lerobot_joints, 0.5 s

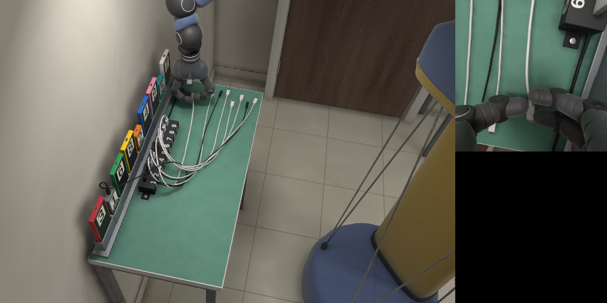R joints 10 68 -29 94 -73 -22 126, 538 -648 834, -1 1 -100, 88 -47 -1, 2, tips 0 -15 159, 15 6 160, -15 14 160. Torso joints 928. Base. Camera 896 324 1889, -28 -54 -79, -91 41 4
{"j1.pos": 10.2, "j2.pos": 68.3, "j3.pos": -29.4, "j4.pos": 94.0, "j5.pos": -73.5, "j6.pos": -22.3, "j7.pos": 126.1, "grip.pos": 1, "thumb_x.pos": 0.0, "thumb_y.pos": -14.7, "thumb_z.pos": 158.7, "index_x.pos": 15.2, "index_y.pos": 5.6, "index_z.pos": 159.9, "middle_x.pos": -15.2, "middle_y.pos": 13.7, "middle_z.pos": 160.3, "t1.pos": 928.0, "forward.pos": 0.0, "left.pos": 0.0, "turn_left.pos": 0.0}

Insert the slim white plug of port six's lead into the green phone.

{"j1.pos": 6.5, "j2.pos": 75.8, "j3.pos": -29.9, "j4.pos": 103.1, "j5.pos": -61.6, "j6.pos": -18.8, "j7.pos": 132.0, "grip.pos": 0, "thumb_x.pos": 0.0, "thumb_y.pos": -9.8, "thumb_z.pos": 156.7, "index_x.pos": 15.2, "index_y.pos": 2.1, "index_z.pos": 157.9, "middle_x.pos": -15.2, "middle_y.pos": 9.8, "middle_z.pos": 158.7, "t1.pos": 928.9, "forward.pos": -0.1, "left.pos": -0.1, "turn_left.pos": -0.1}
